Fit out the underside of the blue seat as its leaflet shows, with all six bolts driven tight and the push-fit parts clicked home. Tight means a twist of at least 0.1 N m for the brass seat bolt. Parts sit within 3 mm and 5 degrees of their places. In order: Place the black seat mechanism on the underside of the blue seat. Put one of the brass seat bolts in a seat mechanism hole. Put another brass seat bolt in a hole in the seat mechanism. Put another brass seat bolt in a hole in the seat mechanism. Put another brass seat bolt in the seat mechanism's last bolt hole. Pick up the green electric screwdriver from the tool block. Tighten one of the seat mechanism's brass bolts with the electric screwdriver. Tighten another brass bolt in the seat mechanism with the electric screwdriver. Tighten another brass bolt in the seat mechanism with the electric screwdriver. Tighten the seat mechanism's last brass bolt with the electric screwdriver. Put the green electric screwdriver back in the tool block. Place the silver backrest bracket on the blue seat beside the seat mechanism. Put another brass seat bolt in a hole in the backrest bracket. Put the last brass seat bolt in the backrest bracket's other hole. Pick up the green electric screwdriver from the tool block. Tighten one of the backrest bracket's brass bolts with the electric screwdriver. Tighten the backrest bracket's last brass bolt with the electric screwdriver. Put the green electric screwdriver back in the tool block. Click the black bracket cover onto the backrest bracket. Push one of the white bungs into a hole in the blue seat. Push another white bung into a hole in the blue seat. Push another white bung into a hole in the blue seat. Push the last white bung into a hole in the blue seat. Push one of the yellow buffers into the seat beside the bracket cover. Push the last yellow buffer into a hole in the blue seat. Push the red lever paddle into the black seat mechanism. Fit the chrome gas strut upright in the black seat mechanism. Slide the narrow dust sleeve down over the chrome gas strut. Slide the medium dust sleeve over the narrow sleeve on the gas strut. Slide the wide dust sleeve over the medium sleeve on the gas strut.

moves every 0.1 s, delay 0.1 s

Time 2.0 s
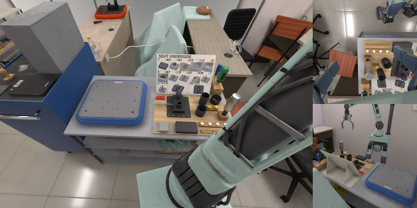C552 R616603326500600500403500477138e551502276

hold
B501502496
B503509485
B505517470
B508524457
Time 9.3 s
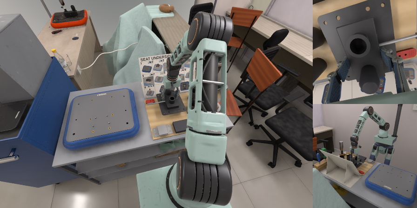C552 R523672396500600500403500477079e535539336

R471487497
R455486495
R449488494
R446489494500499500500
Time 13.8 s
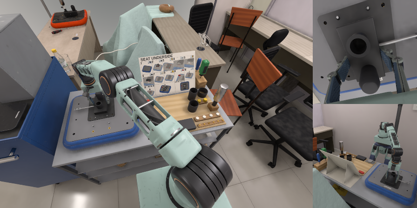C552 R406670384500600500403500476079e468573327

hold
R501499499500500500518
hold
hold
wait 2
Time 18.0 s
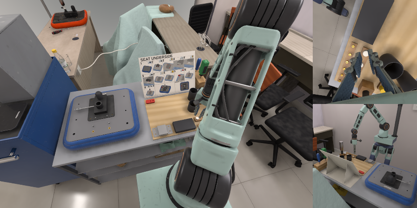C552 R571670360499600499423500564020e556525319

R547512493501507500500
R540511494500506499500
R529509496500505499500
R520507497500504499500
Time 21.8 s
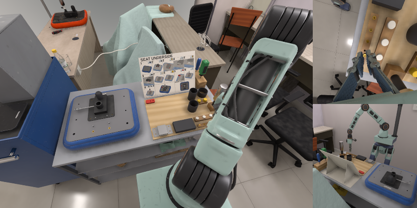C552 R590674357500600500430500571009e563529318

R449493502500491500500e477487499
R446494502500490500500e474488500
R445494502499490501500
R445495503499490501500
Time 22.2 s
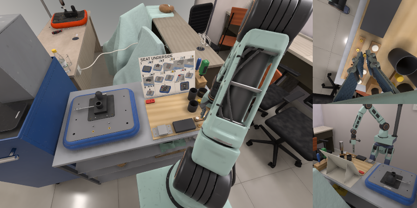C552 R569671358500600500420500560009e552523319

R445496502500490501500
R444496502500490501500
R444496502500490501500
R445496503500490500500
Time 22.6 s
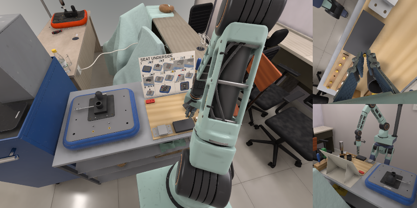C552 R545669359500600500412500548009e538520319

R444496502500490500500
R445496502499490501500
R445497502499489501500
R445497503500489501500
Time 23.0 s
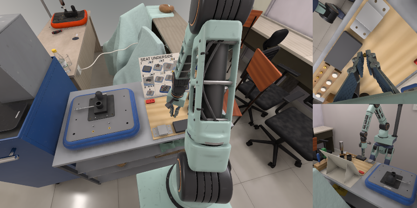C552 R521667360500600499406500534009e524519319

R445497502500490500500
R445496503500490500500
R446497502500490501500
R445497502500490501500
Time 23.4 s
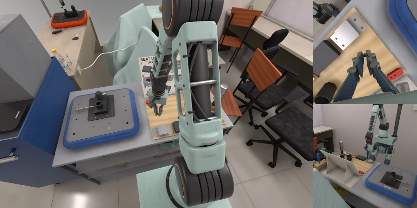C552 R497666360500600499402501519009e512521319

R444497502500490501500
R445497503500490500500
R445497503500490501500
R445497502501490501500
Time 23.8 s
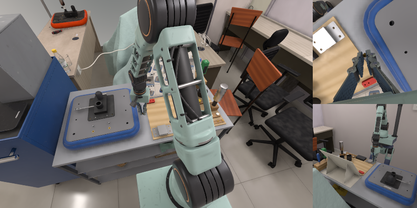C552 R473664361500600498400500504009e500524319

R445498502501490501500
R446498502500490500500
R446499503500490500500e478517504
R449500502500491501500
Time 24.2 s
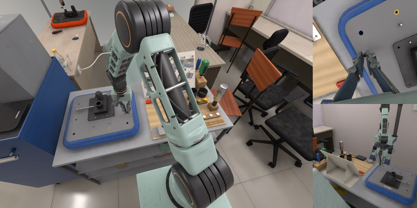C552 R449663362501600498401500488009e489531320

R453500502500492501500
R464502502501493501500
R475504501501495501500
R487503500
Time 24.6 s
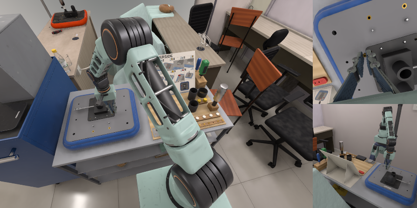C552 R431664363500600499403500477009e482538321

hold
R500500500500500500500
hold
hold
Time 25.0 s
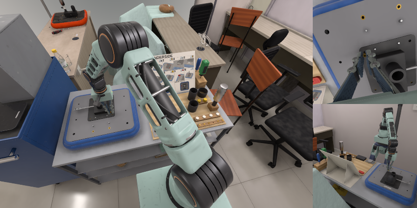C552 R429664363500600499403500476009e481538321

R501505500501500500500
R501510501502500500500
R500511500
R500508500501500501500
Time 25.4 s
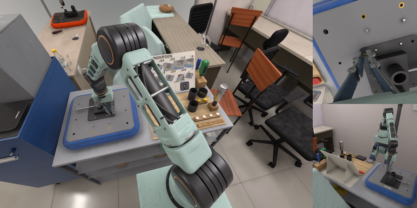C552 R429668363500600500403500476009e480539321

R500507500
R500506501
hold
R500501500
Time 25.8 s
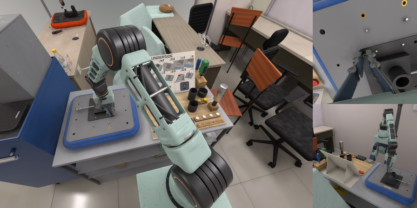C552 R429670363499600501403499476009e480540321

hold
hold
R500500500500500500511
hold
hold
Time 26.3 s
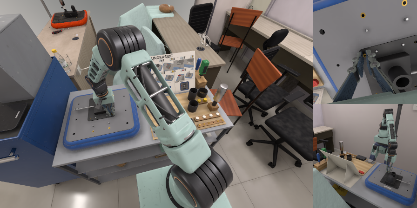C552 R429670363499600501403499476012e480540321

hold
R501493500
R502479500
R514475499500503500500
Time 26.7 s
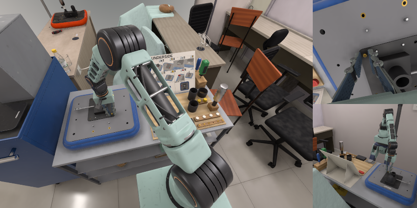C552 R430668363499600501403499476020e481538320

R535486497500507500500
R550497497499510500500
R555501497499511500500
R556502497500511499500
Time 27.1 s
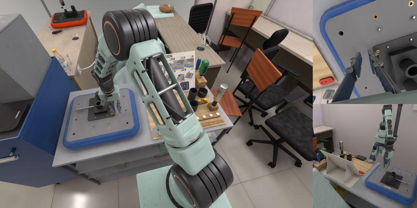C552 R442662362499600501401499485020e488530318

R555503497500510499500
R554504497499510499500
R555504497499511499500
R555504497499511500500
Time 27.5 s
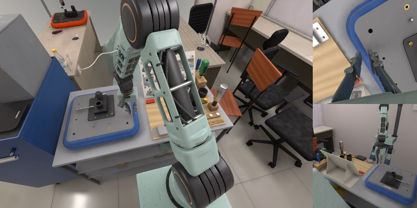C552 R469664361500600501400500503020e501523317

R555504497499510500500
R554504497500510499500
R553504497500511499500
R554504497500511500500
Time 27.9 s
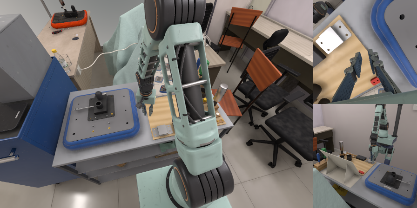C552 R493666360500600501402500518020e512520318

R555505497499510500500
R554505496499510499500
R553505497500510499500
R553505497500510500500
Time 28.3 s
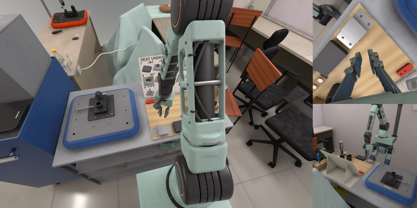C552 R516668358500600500406500534020e524519319

R555505497500511500500
R554505497500511499500e533503501
R554505497499510499500e533505500
R555505497499510500500e532506500
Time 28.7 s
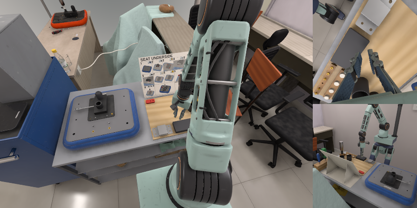C552 R540670357500600500412500548020e539521320

R555505497500511500500e531506499
R554506497500511500500
R554507497500511499500
R553507497500510499500
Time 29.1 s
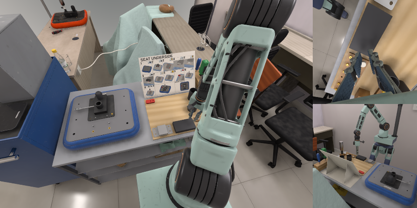C552 R563672356499600500421499562020e553524319

R550507497500510499500
R542507498500508500500
R530507499500506500500
R518506499
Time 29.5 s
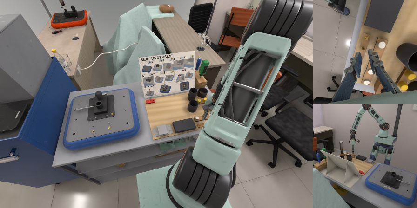C552 R583676355499600499430500572020e564529319

R507502500501501499500
hold
hold
hold
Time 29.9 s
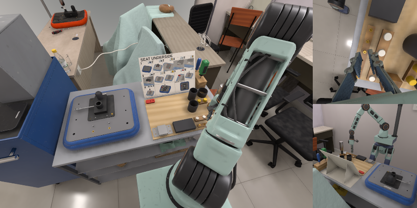C552 R586676355499600500432499573020e565529318

R500509500
R501516500
R500517500
R500512500
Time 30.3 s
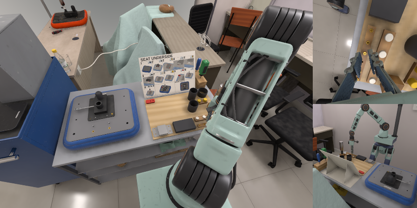C552 R586681355499600500432500573020e566533321

R500506500
hold
hold
R500500500500500500479
hold
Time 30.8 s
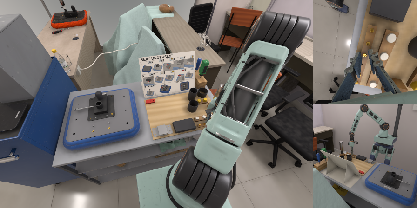C552 R586683355499600500432500573020e566534322

hold
hold
hold
hold
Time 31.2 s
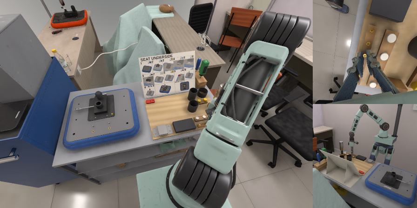C552 R586683355499600500432500573010e567534322

R500499500
R500492500
R500485500
R500480500
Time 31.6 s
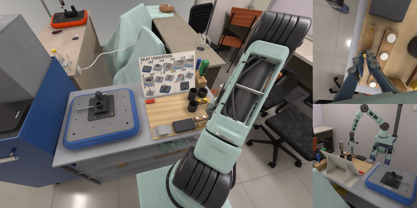C552 R586681355499600500432500573009e565532320

R500480500
R500488500
R500496500
hold
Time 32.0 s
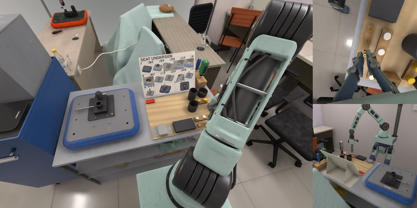C552 R586675355499600500432500573009e564528318

hold
R486496500500498500500
R471493500500495500500
R457492500499493499500
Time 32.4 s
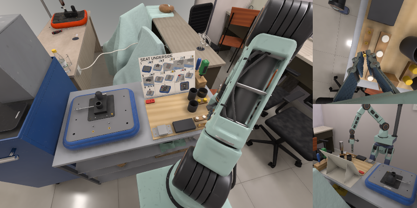C552 R580673355499600500429499570009e560526317

R449494500499492500500
R445495500499491501500
R444495500500491501500
R446496500500491501500
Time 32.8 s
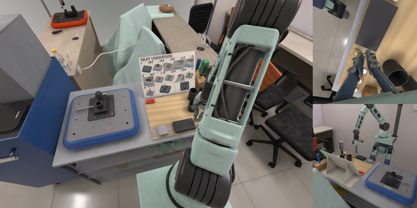C552 R558671355500600499421500561009e547521318

R445496500500491501500
R444496501500491500500
R445496500500492500500
R445497500499492501500
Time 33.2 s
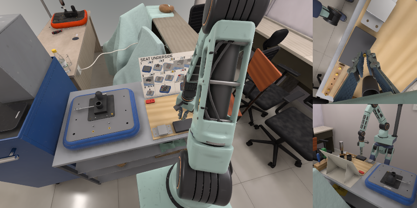C552 R534669355500600499413500550009e532519319

R444497500499491501500
R444497500500491501500e473499498
R445497500500491500500e474500497
R446497501500491501500e473501497
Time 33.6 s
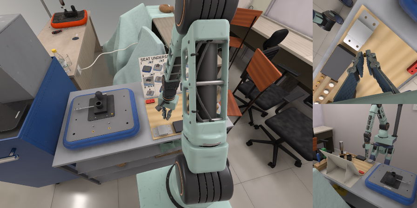C552 R510667355500600499407501538009e519518318

R445497501500491501500e472502497
R444497500500491501500e473503498
R444497500500491500500e473505498
R445498501500492501500
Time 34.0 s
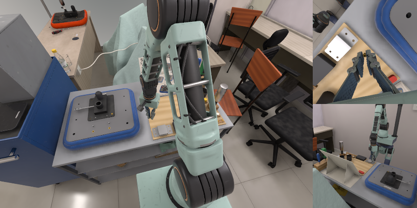C552 R486666355500600499403500525009e506520317

R445497500500491501500
R445497500500491501500
R445498500500491500500
R445498501500491500500
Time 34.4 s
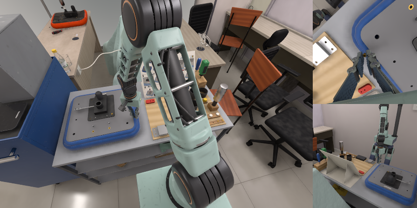C552 R462665355500600498401500512009e495524316

R445497501500492501500
R445497500500492501500
R444498500500491501500
R444499500500491501500
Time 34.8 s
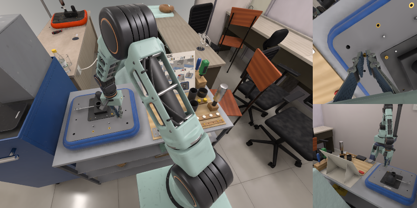C552 R438664355500600497400500499009e484531316

R444498500500491501500
R445499500501491501500
R445499500501491501500
R448500501500492501500
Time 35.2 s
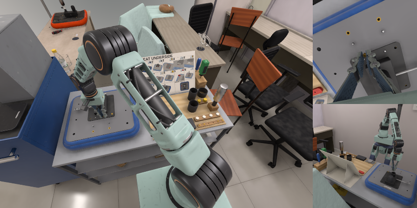C552 R414664355500600497401500485009e472542316

R452501501500493501500
R462503501501494501500
R475504500501496501500
R487502500500498501500
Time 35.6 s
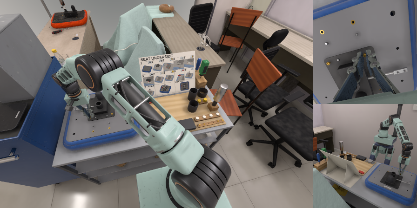C552 R397665355500600497403500477009e463554315

hold
hold
hold
R500505500502500500500
